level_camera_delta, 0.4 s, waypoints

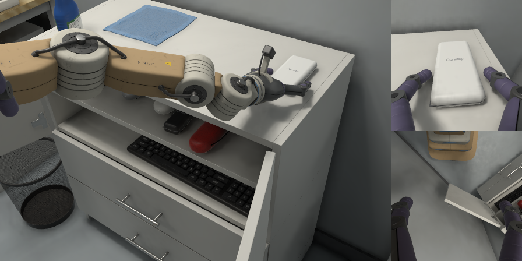R -169 214 228, 0 100 0, -16 0 99, 126, tips 0 -74 146, 0 74 147. L 180 523 786, 60 33 73, 77 0 -63, 78, tips 0 49 146, 0 -46 147. Camera 1340, -3 65 76, 100 5 0

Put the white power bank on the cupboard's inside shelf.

R500500500 L501504500500500500501t500496500i500500500
